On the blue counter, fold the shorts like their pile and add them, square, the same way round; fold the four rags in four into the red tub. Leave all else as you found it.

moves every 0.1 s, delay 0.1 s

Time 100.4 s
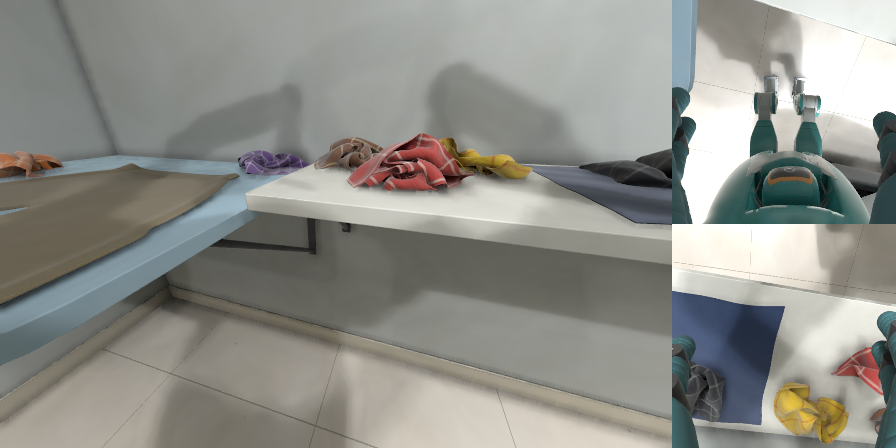C525 R574469293499600501400499509126t500425646i512574647m488574647e621418235 L497462298499600500600501491126t500575645i512426647m488426647e424418300 E505525

hold
R500497500 L500497500
R500491499e498488496 L500491499e502502504
R500483499501500500500e495476493 L500483499501500500500e504499506
R500476499e494470492 L500477499e504491503
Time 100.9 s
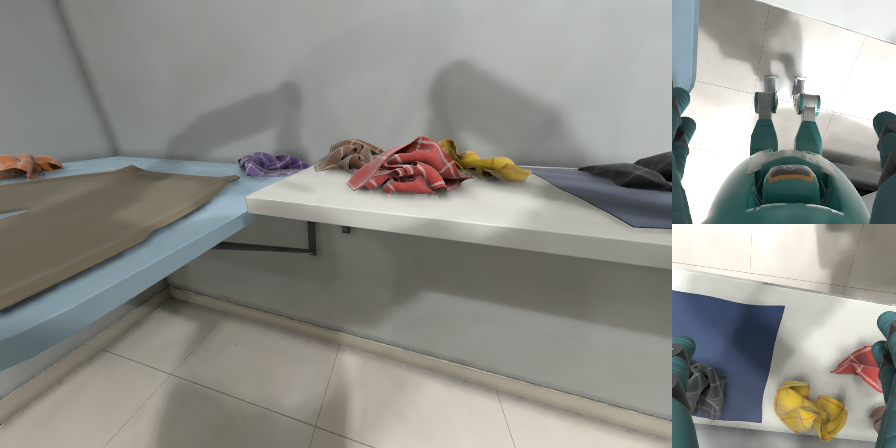C525 R574467293499600501400499509126t500425646i512574647m488574647e620417234 L497460298499600501600501491126t500575645i512426647m488426647e425420301 E505525

R500472499501500500500e493469492 L500473499501500500500e504487500
R500473499e492468492 L500473499e503484498
R500478499e492469493 L500478499e501483496
R500479500501500500500e492470493 L500479500e500482494
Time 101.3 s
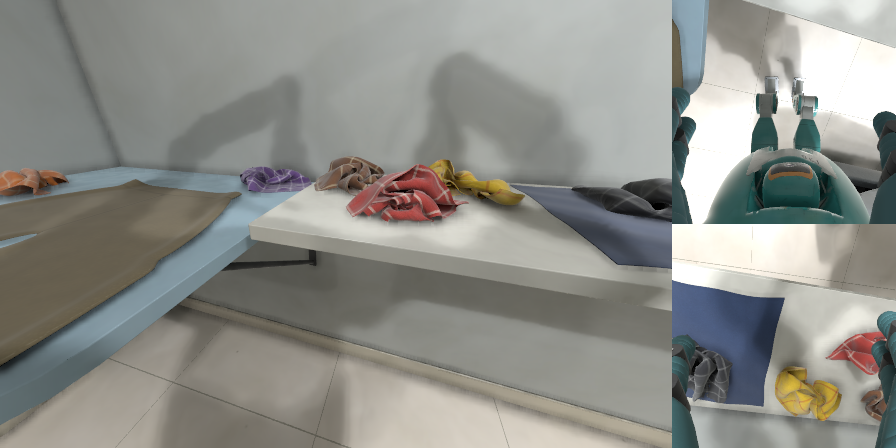C524 R577467285499600502401499510126t500425646i512574647m488574647e619415223 L500461291499600502599501490126t500575645i512426647m488426647e430426295 E505525

R500480499e492470492 L500480499501500500500e500482494
R500480499e491469492 L500480499e500482492
R500480499e489468493 L500480499e500481490
R500481500e487468493 L500481500e500482489
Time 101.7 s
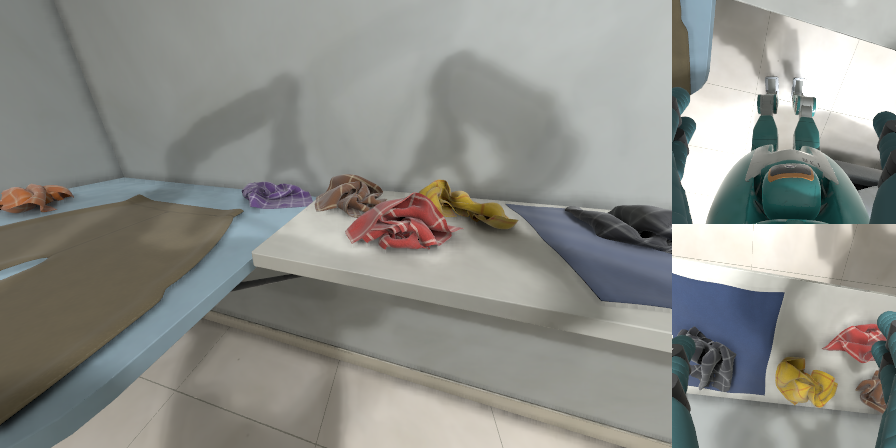C525 R575470290499600503400499509126t500425646i512574647m488574647e614415224 L498464294499600503600501491126t500575645i512426647m488426647e428430295 E505525

R500483501e486469494 L500483501499500500500e500484488
R500489502499500500500e484472497 L500489503e500488487
R501498503498500500500e487481501 L500498503498500500500e500496490
R501504503498500500500 L500504504e501504497
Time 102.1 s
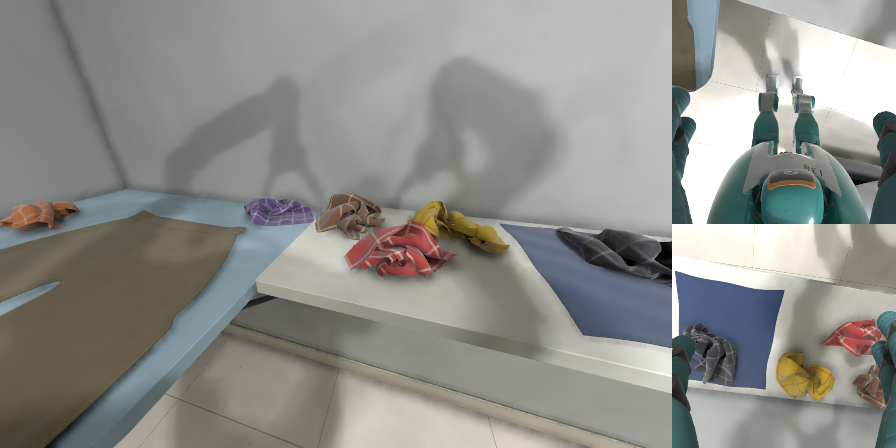C525 R578476289500600502400499508126t500425646i512574647m488574647e612413221 L502469293499600502600501492126t500575645i512426647m488426647e432435288 E505525

L501504503499500500500
hold
hold
hold
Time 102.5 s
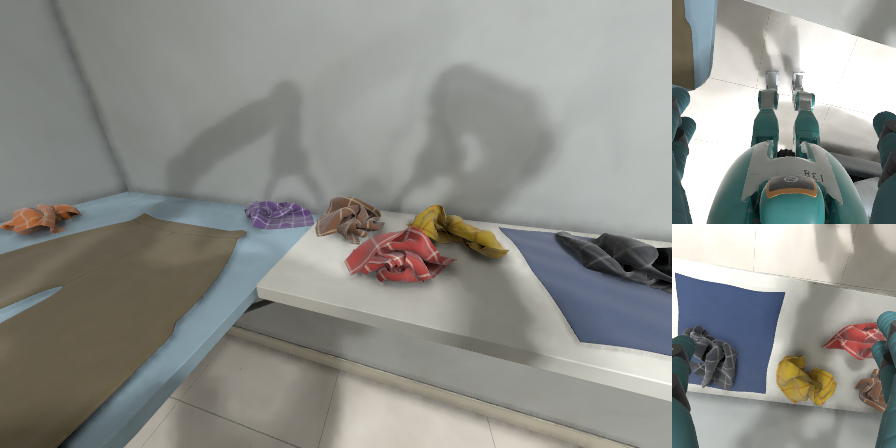C525 R576477290500600500400499508126t500425646i512574647m488574647e607410222 L499470294499600500600501491126t500575645i512426647m488426647e430436288 E505525

R500499499 E507499
E529496
E561493
E593489
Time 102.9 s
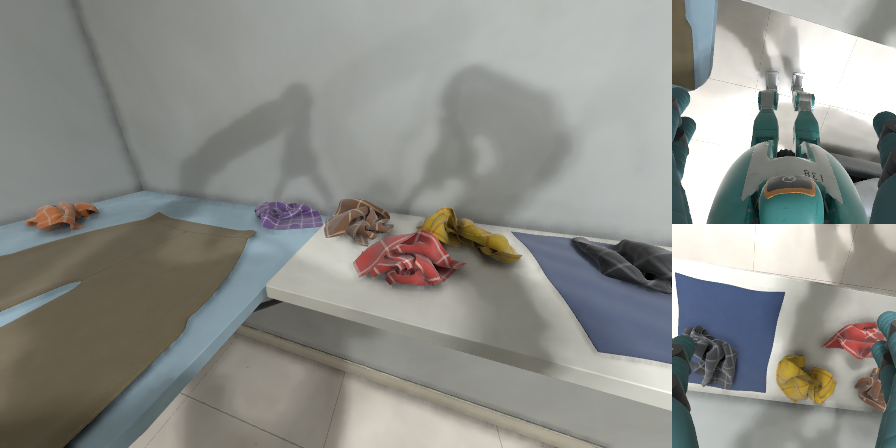C525 R578477287500600501401499512126t500425646i512574647m488574647e607410218 L502470294499600500599501488126t500575645i512426647m488426647e432436290 E509524

E613487
E615486
E599488
E567492
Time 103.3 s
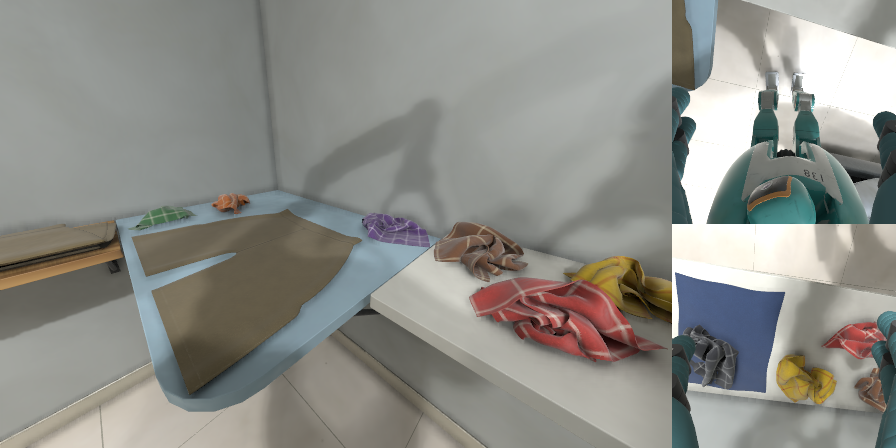C522 R594482247500600501416499554126t500425646i512574647m488574647e590415172 L528475287500600501584501445126t500575645i512426647m488426647e464441314 E536521

hold
hold
hold
hold
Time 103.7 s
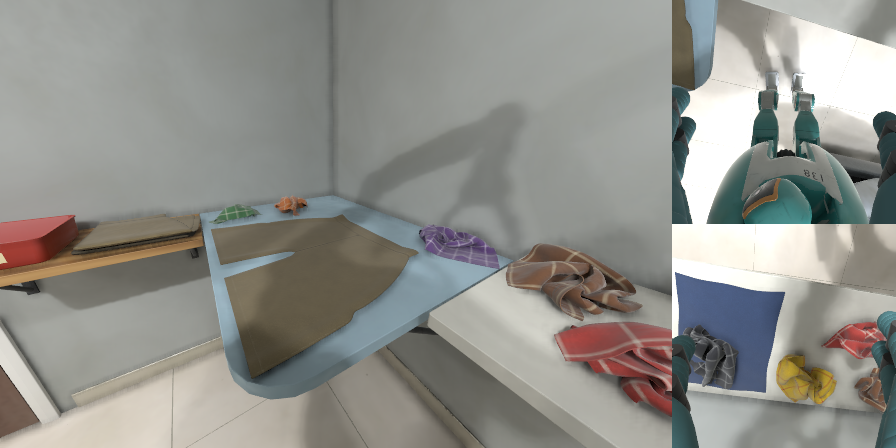C520 R598481226500600501430499571126t500425646i512574647m488574647e577415154 L542474279500600501570501428126t500575645i512426647m488426647e485440319 E546520

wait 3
E491500
E471501
E443503
E412505
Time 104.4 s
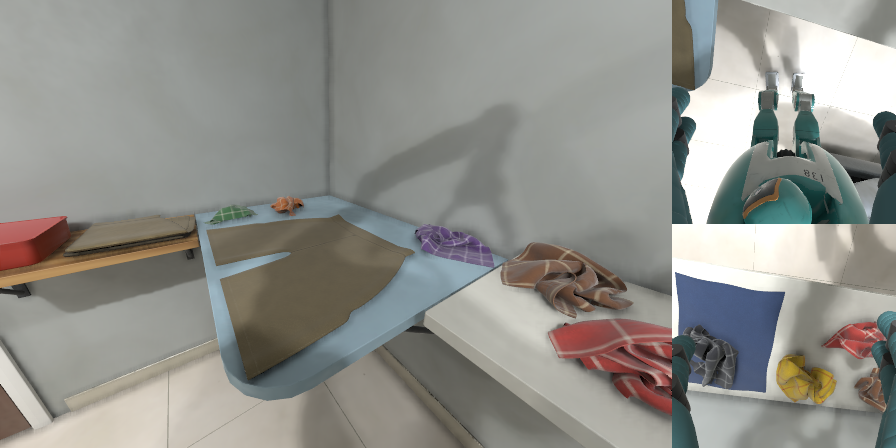C520 R598481227500600501429499570126t500425646i512574647m488574647e579415155 L542474279500600501571501429126t500575645i512426647m488426647e484440319 E544520

E385507
E363508
E349508
E341508
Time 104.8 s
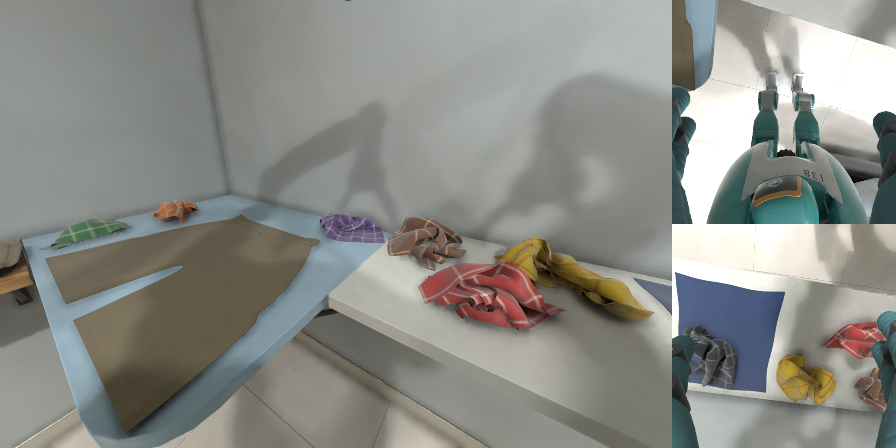C521 R588479269500600501407499537126t500425646i512574647m488574647e598413195 L516472295499600501593501463126t500575645i512426647m488426647e447438309 E518522

E343508
E352508
E370507
E395506
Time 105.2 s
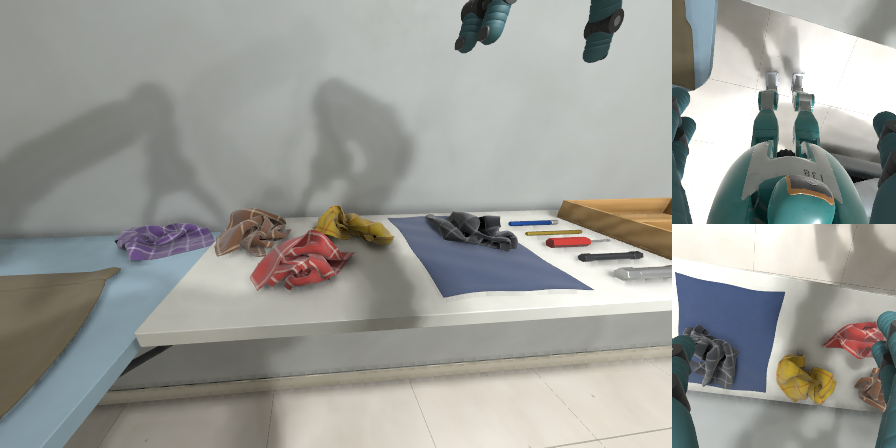C522 R544479314499600501405499470126t500425646i512574647m488574647e599413264 L471473289499600500596501530126t500575645i512426647m488426647e409438257 E478524

E426504
E457503
hold
hold
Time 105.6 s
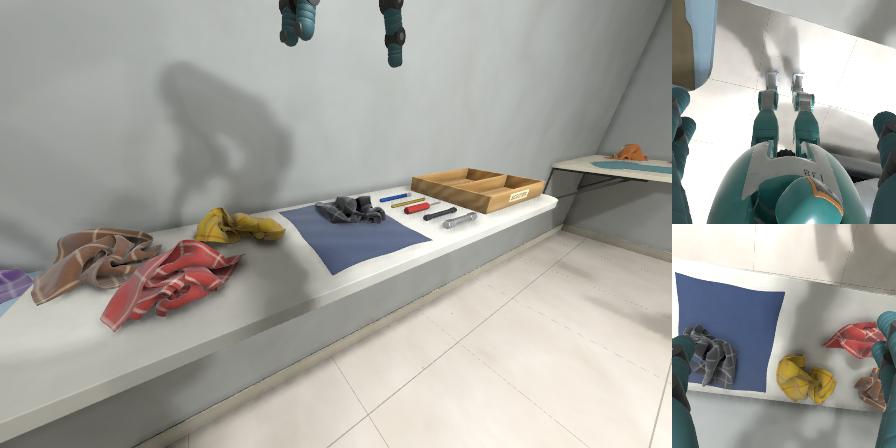C525 R504480323499600500427499431126t500425646i512574647m488574647e576413301 L450473269499600500573501568126t500575645i512426647m488426647e408439212 E456525

hold
hold
hold
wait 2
B497504500
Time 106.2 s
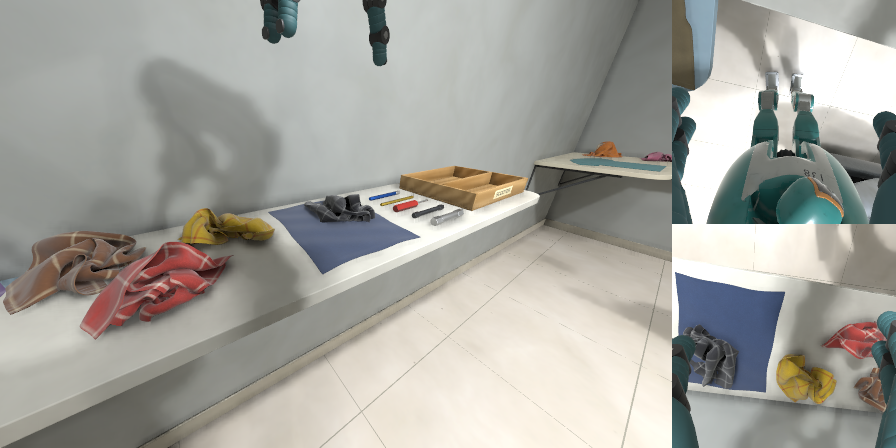C525 R500480323499600500429499430126t500425646i512574647m488574647e572414303 L447473268499600500571501570126t500575645i512426647m488426647e406439211 E455525

B491510500
B485516500
B481522500
B477527500
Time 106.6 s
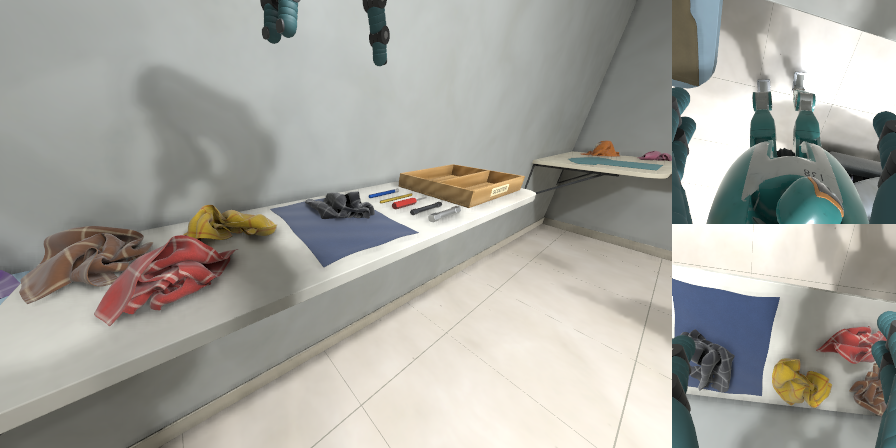C526 R500480322499600500430499429126t500425646i512574647m488574647e572413305 L447473266499600500571501571126t500575645i512426647m488426647e407439210 E455525

R499500499 B473530500
B471532500
B470534499
B470534499
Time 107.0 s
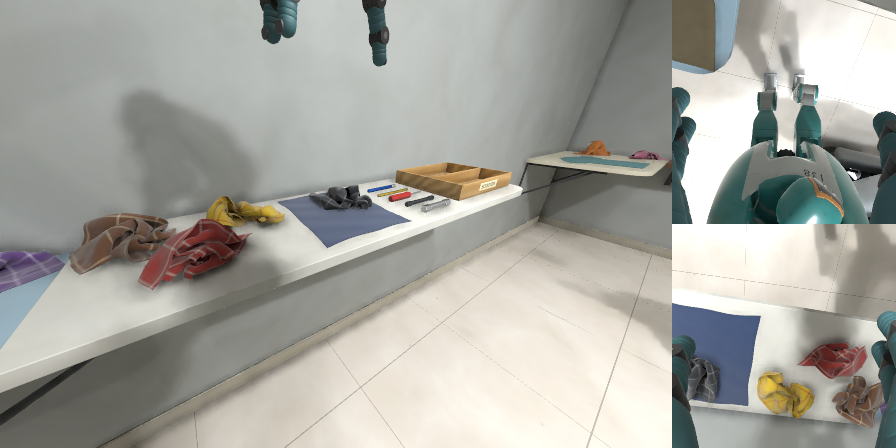C525 R504481321499600500429499429126t500425646i512574647m488574647e576415304 L451474265499600500571501570126t500575645i512426647m488426647e411440210 E455525

B471533500
B473530500
B476527500
B480523500
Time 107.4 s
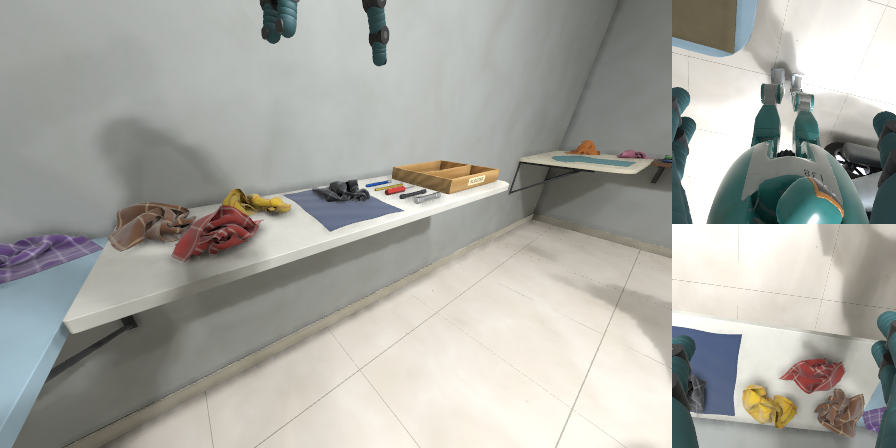C525 R501480321499600500431500427126t500425646i512574647m488574647e574414306 L450473264499600500569501572126t500575645i512426647m488426647e411439208 E455525

B485517500
B490511500
hold
B500502500
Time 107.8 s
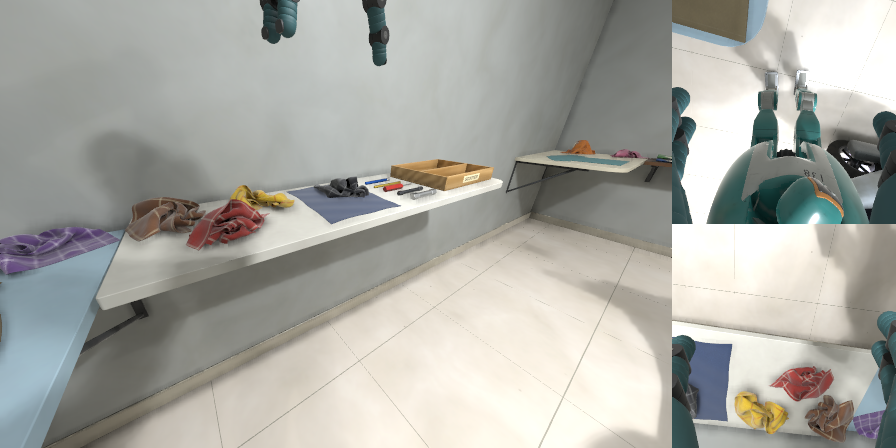C525 R499480322499600500430500429126t500425646i512574647m488574647e571414304 L446474266499600500571501571126t500575645i512426647m488426647e407439209 E455525

B501503499
B500507498
B500511497
B499514496
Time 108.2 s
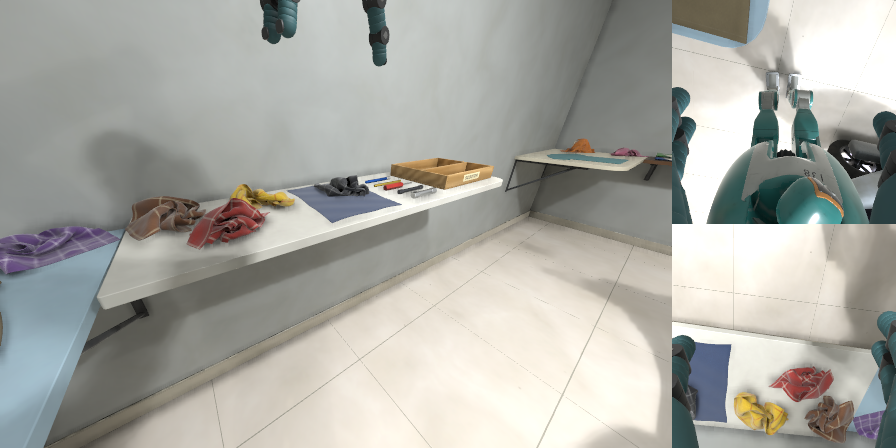C526 R500482325499600500430499428126t500425646i512574647m488574647e573416306 L448475268499600500570501571126t500575645i512426647m488426647e409441210 E455525

L499500499 B499517495
B500520495
B501522494
B500525493
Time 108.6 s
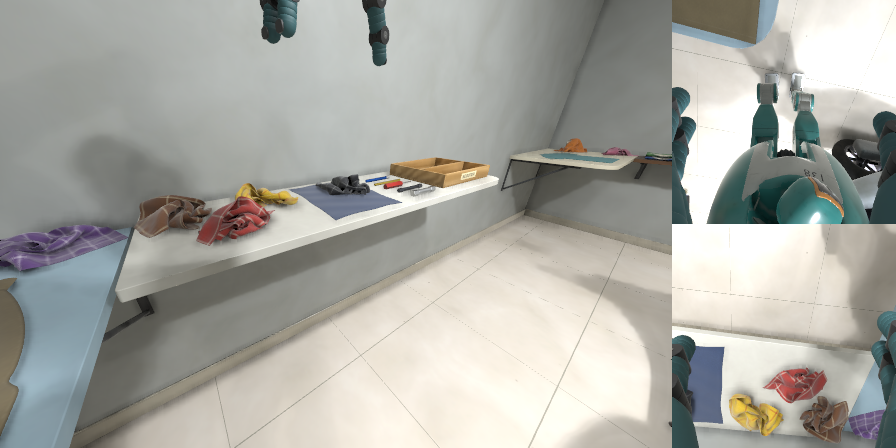C526 R499482318499600500428499430126t500425646i512574647m488574647e572416298 L446476263499600500572501570126t500575645i512426647m488426647e406441206 E455525

B500527492
B500529492
B500531491
B500533491
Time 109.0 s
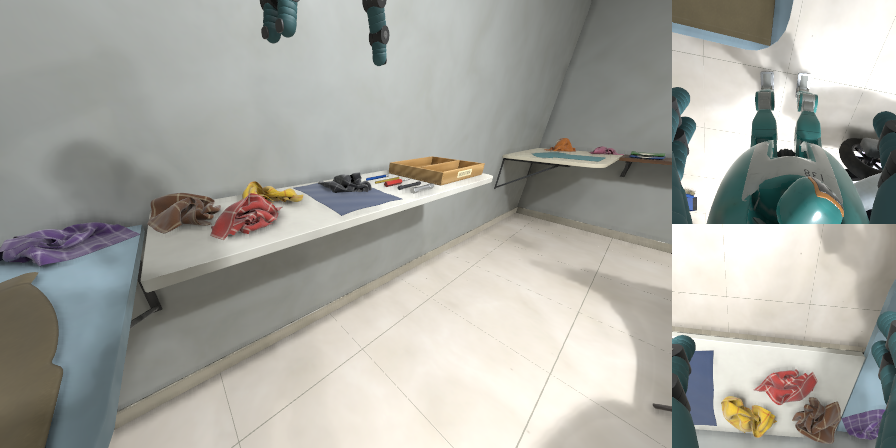C525 R500480323499600500430499429126t500425646i512574647m488574647e573414305 L448473267499600500571501571126t500575645i512426647m488426647e409439211 E455525

B501535491
B501536490
B500537489
B500537489
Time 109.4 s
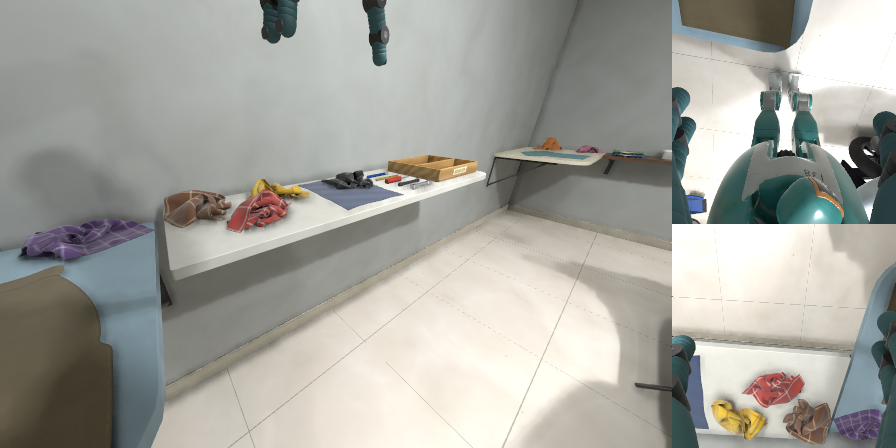C525 R493478319499600500429499429126t500425646i512574647m488574647e566412300 L441471264499600500571501570126t500575645i512426647m488426647e400437206 E455525

B500538490
B500538490
B501539489
B501539489
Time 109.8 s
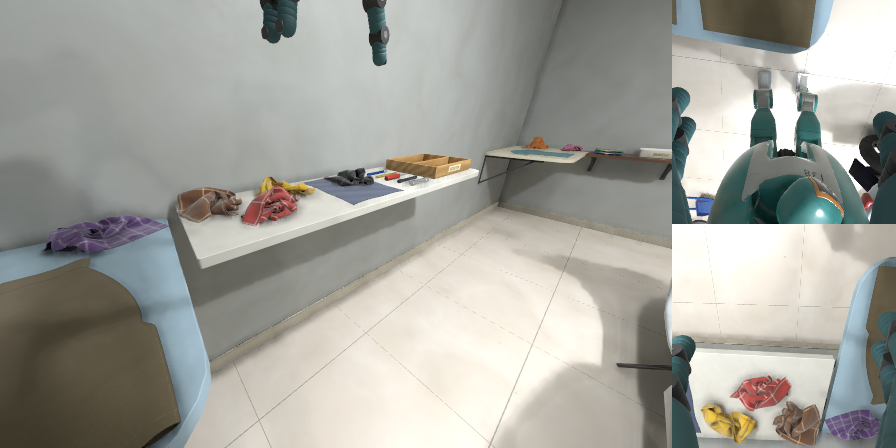C525 R501482322499600500430499429126t500425646i512574647m488574647e575416304 L449476265499600500571501571126t500575645i512426647m488426647e410441209 E455525

B500537490
B500536490
B500536490
B500535490
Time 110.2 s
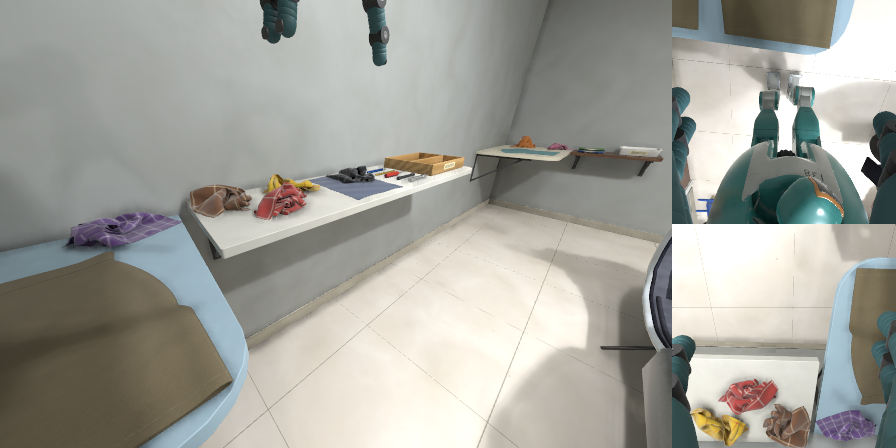C525 R501479322499600500429499429126t500425646i512574647m488574647e574413305 L448472266499600500571501571126t500575645i512426647m488426647e409438210 E455525

B501532491
B501530491
B500529492
B500527493
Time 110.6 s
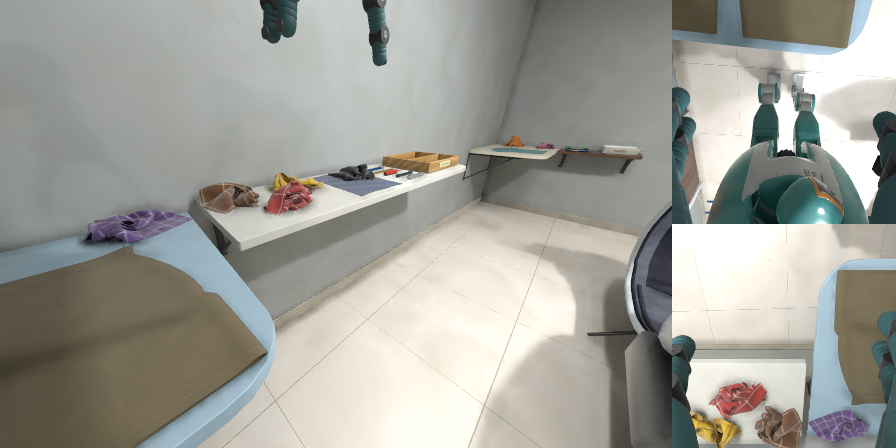C524 R501479324499600500429499430126t500425646i512574647m488574647e574413305 L448473269499600500572501570126t500575645i512426647m488426647e408438212 E455525

B500524493
B500522494
B500519495
B500516496
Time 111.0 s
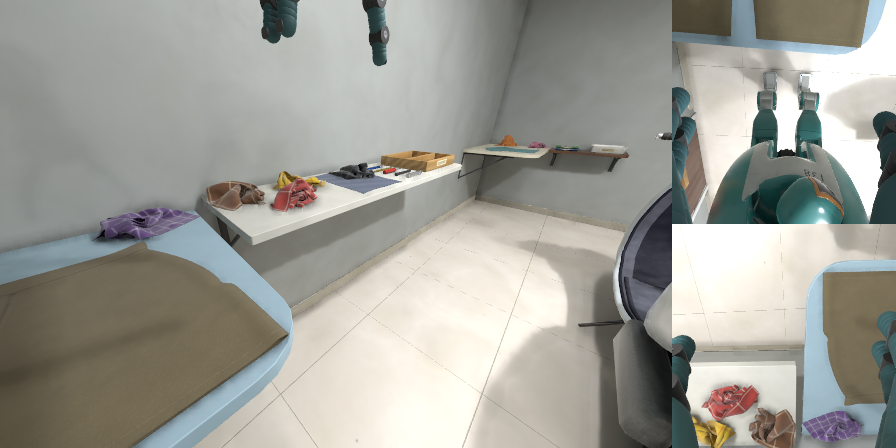C525 R500478323499600500429500429126t500425646i512574647m488574647e573412304 L447472267499600500571501570126t500575645i512426647m488426647e408437210 E455525

B500513496
B500510497
B500506498
B500503499
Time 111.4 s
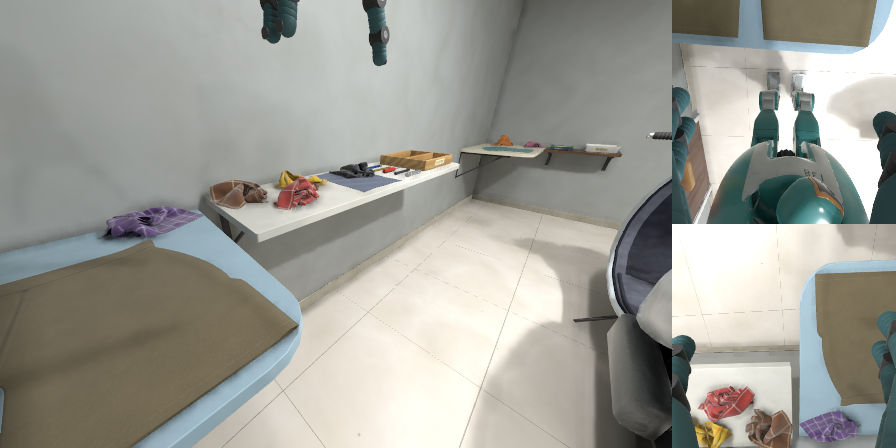C525 R497478328499600500430500429126t500425646i512574647m488574647e569412309 L444471272499600500571501571126t500575645i512426647m488426647e405437215 E455525

hold
hold
hold
hold
E502500
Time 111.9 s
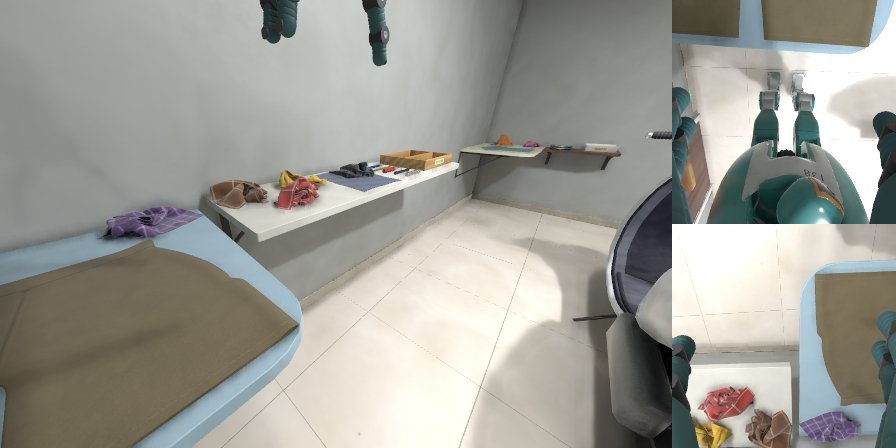C525 R497478328499600500430499429126t500425646i512574647m488574647e569412309 L444471272499600500571501571126t500575645i512426647m488426647e404437215 E455525

E514500
E537501
E567502
E597503
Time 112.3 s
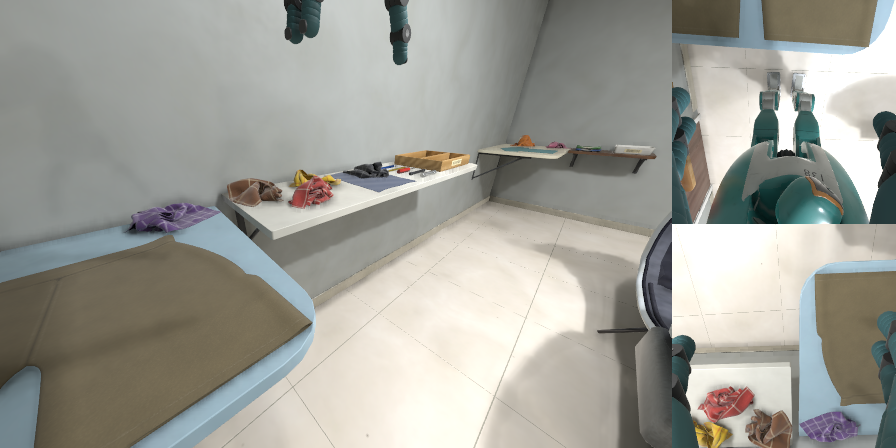C525 R502478328499600500426499433126t500425646i512574647m488574647e573412305 L447471275499600500575501567126t500575645i512426647m488426647e404437220 E460525

E623504
E642505
E654505
E658505
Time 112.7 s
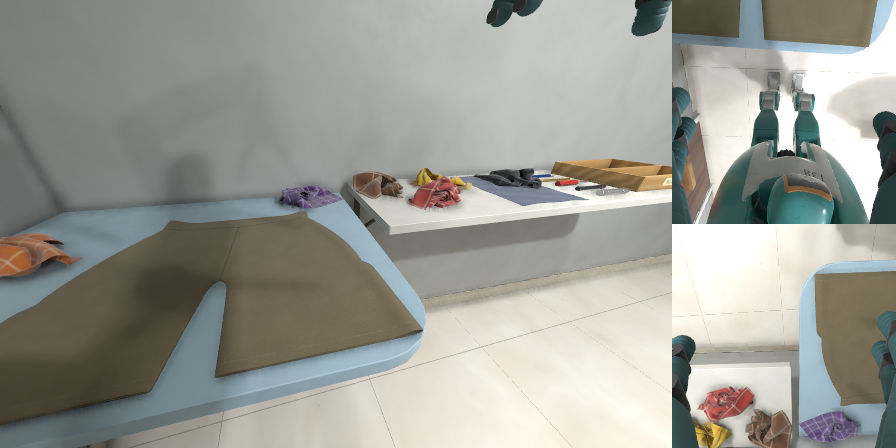C526 R550480311499600501404499474126t500425646i512574647m488574647e603414259 L477473289499600500597501526126t500575645i512426647m488426647e413439259 E491526

E653505
E639505
E618504
E591503
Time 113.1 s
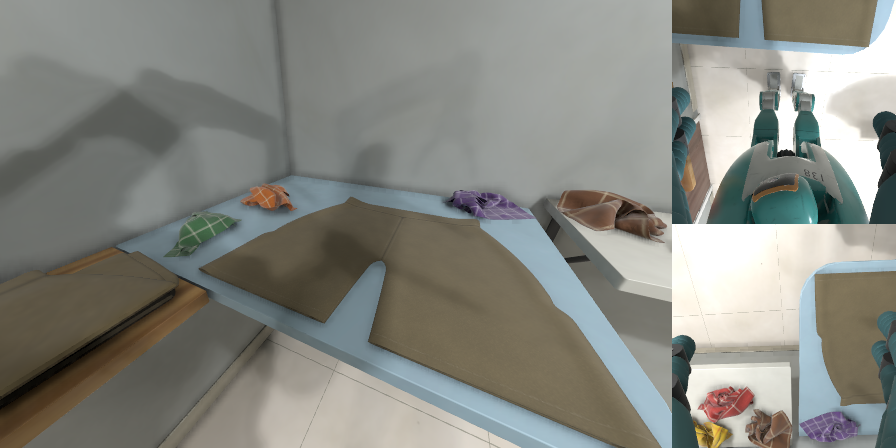C527 R591480261500600501409499542126t500425646i512574647m488574647e598414186 L521473290499600501591501458126t500575645i512426647m488426647e453439308 E529527

E558502
hold
hold
hold
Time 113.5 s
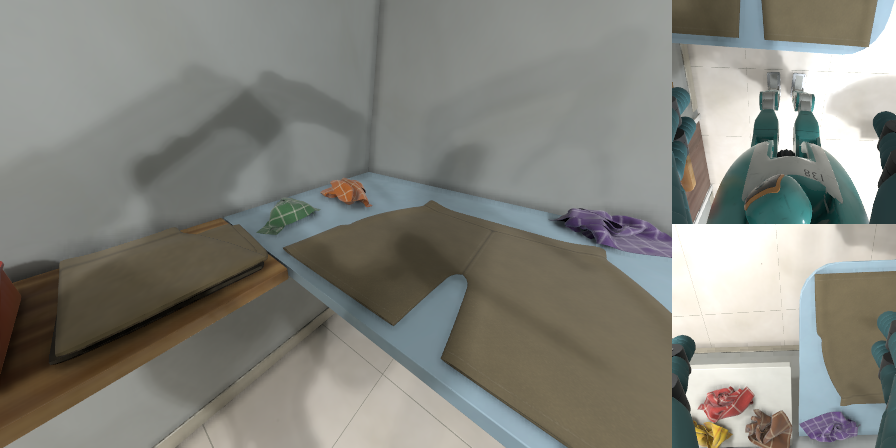C528 R597478229500600501427499568126t500425646i512574647m488574647e580412156 L539471279500600501573501431126t500575645i512426647m488426647e481437318 E544528

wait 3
L499500500
L494501502500503500500e492496503
L488503504500507500500e484491505
L480505506500511500500e475489507
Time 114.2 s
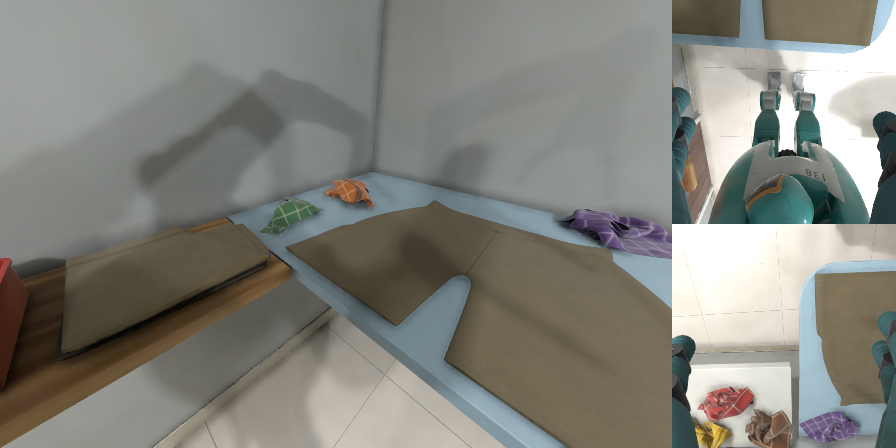C528 R597478228500600501428499569126t500425646i512574647m488574647e579412155 L539471279500600501571501429126t500575645i512426647m488426647e480436318 E544528

L474506508500515500500e471494510
L472506508500516500500e473502512
L472508509500515500500e475508512
L473506509500515500500
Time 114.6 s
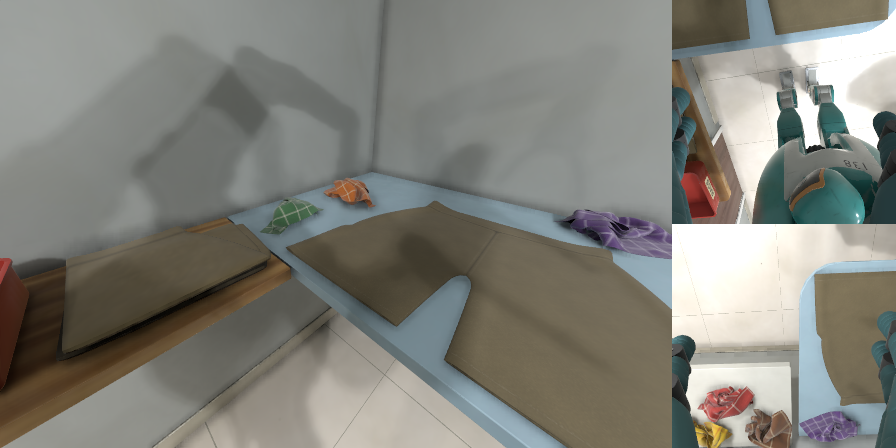C528 R597478228500600501428499569126t500425646i512574647m488574647e579412155 L527475283500600501552501415126t500575645i512426647m488426647e466435324 E544528

L472506508500516501500
L472507508500516501500
L473506509500516500500
L473506509500515500500
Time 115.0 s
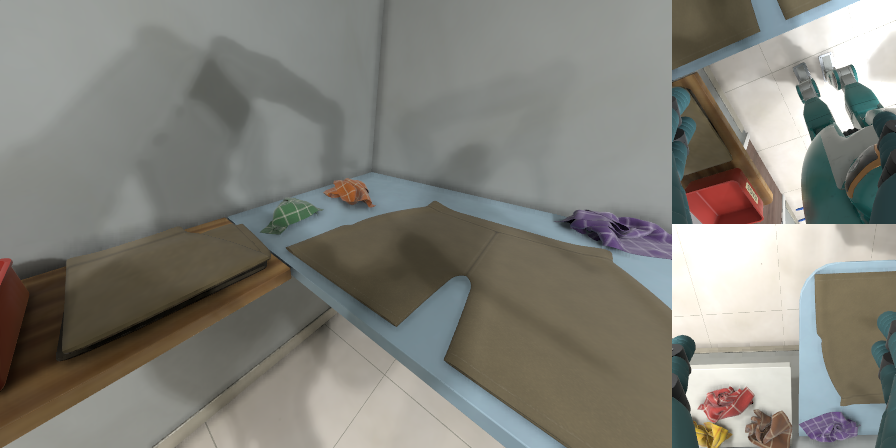C528 R597478228500600501428499569126t500425646i512574647m488574647e579412155 L516477286500600501533501406126t500575645i512426647m488426647e457438327 E544528

L472507509500515501500
L472507509500516501500
L472507509500516500500
L472506508500515500500e465504500
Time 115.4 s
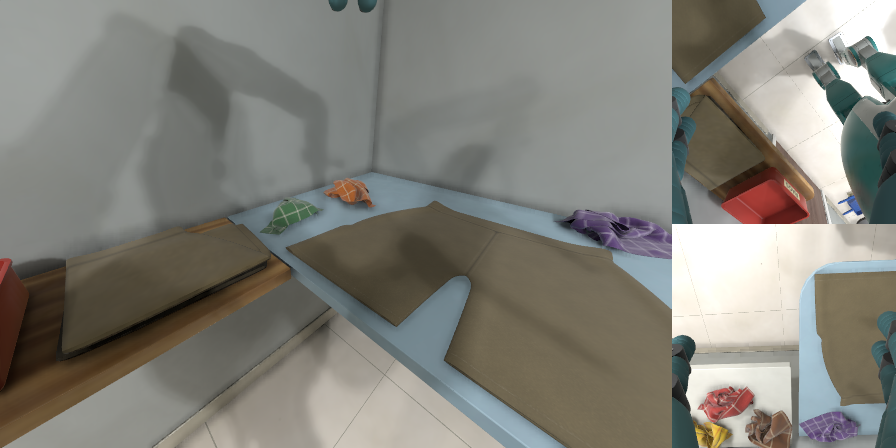C528 R597478228500600501428499569126t500425646i512574647m488574647e579412155 L504480290500600501509501400126t500575645i512426647m488426647e444442330 E544528

L472506508500515500500e465503497
L473506509500516501500e465503496
L473507509500516501500e464504494
L472507508500516500500
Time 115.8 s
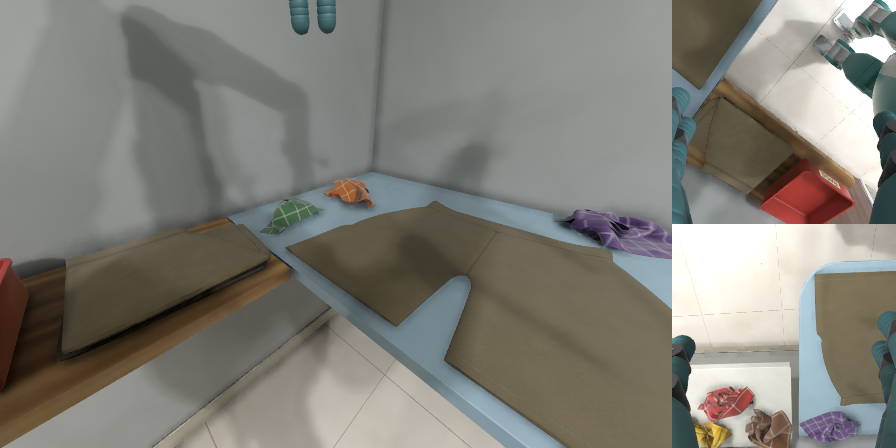C528 R597478228500600501428499569126t500425646i512574647m488574647e579412155 L491483294500600501485501401126t500575645i512426647m488426647e428444329 E544528

L472506509500516500500
L472507509500515501500
L473507509500515500500
L473506509500516500500
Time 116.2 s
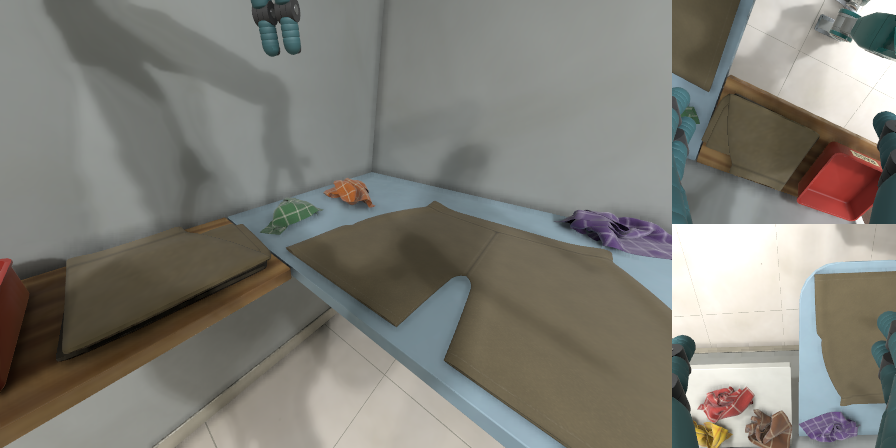C528 R597478228500600501428499569126t500425646i512574647m488574647e579412155 L479486298500600500462500407126t500575645i512426647m488426647e411445323 E544528

L472506508500516500500
L472506508500516500500
L473506509501515500500
L479505507501513501500
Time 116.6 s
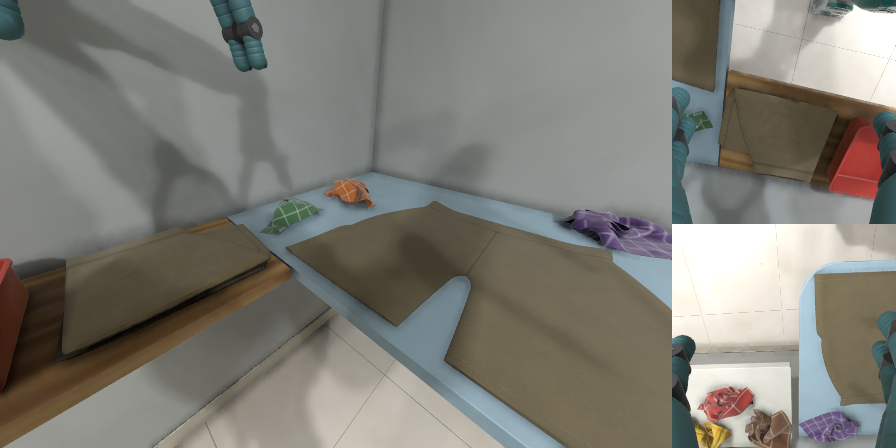C528 R597478228500600501428499569126t500425646i512574647m488574647e579412155 L467489301500600500441500419126t500575645i512426647m488426647e393440309 E544528

L485504504500509501500
L492502503500505500500
hold
L500500500500500500500
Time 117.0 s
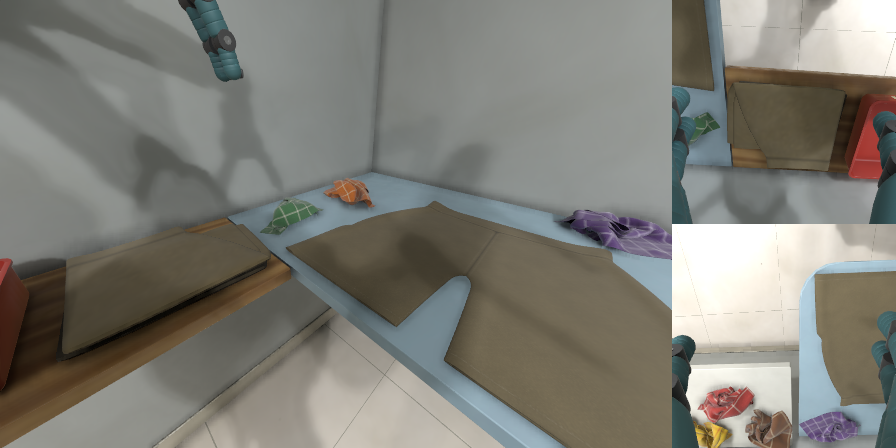C528 R597478228500600501428499569126t500425646i512574647m488574647e579412155 L459491304500600500430500429126t500575645i512426647m488426647e385435298 E544528

hold
R500501500 L501501500
R501509502499500501500e509510502 L502507501499500501500e504501500
R502521502498500502500e518523503 L502517502498500502500e506501494
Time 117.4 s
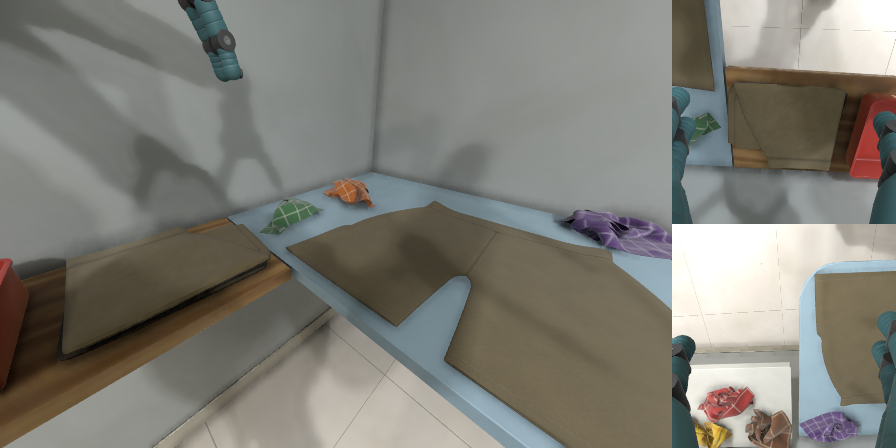C528 R597478228500600501428499569126t500425646i512574647m488574647e579412155 L459491304500600500430500429126t500575645i512426647m488426647e385436299 E544528

R503528501e523533500 L503525501497501500500e508486471
R501523501e519534495 L505527499497502499500e523456443
R498519498e514531494 L502529502499500503500e535463456
R498515497501500499500e511531493 L501530505498499505500e529495489
